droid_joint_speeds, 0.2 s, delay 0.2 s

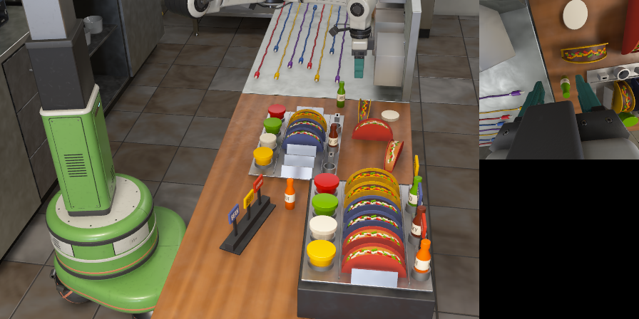R joints -49 77 85 80 -76 -90 -18, 875 61 961, 4 0 -100, -21 -98 0, 59. Torso joints 459. Base. Camera 486 -1814 1917, -1 82 -57, 100 -2 -4

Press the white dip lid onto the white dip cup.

[0.59, -0.16, -0.10, -0.78, 0.36, 0.31, -0.54, 0.28, 0.000, 0.000, 0.000, 0.00]
